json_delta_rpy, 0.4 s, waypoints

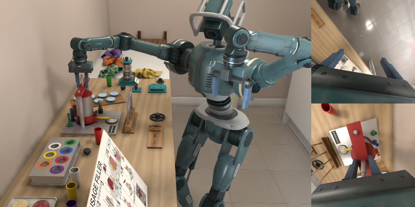R 495 -459 220, 1 1 -100, 71 -70 0, 32. L 401 337 389, 0 0 -100, 0 100 0, 110. Base. Camera 1224 864 826, -61 -66 -43, -73 68 1

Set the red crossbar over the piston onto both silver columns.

{"right": {"position": {"x": -2.8, "y": -1.2, "z": 0.0}, "rotation": {"roll": -0.1, "pitch": 0.3, "yaw": -0.4}, "grip": 0.00}, "left": {"position": {"x": -0.3, "y": 0.4, "z": -0.4}}, "base": {"forward": -0.1, "left": -0.1, "turn_left": 0.0}}
